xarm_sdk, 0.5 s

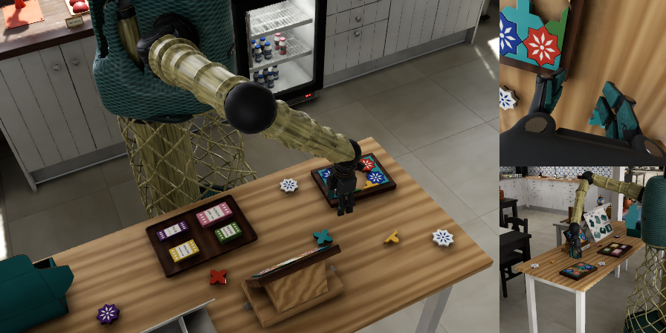R 637 -272 849, -3 5 -100, 57 -82 -5, 65. Base. Camera 757 -1415 2134, -25 67 -70, 95 29 -6
arm.set_servo_cartesian([636.8, -272.4, 849.2, -176.8, -0.3, 35.0])
arm.set_gripper_position(497)
base.move(0.0, 0.0, 0.0)

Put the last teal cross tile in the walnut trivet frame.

arm.set_servo_cartesian([609.3, -362.9, 840.1, -179.4, -0.1, 34.4])
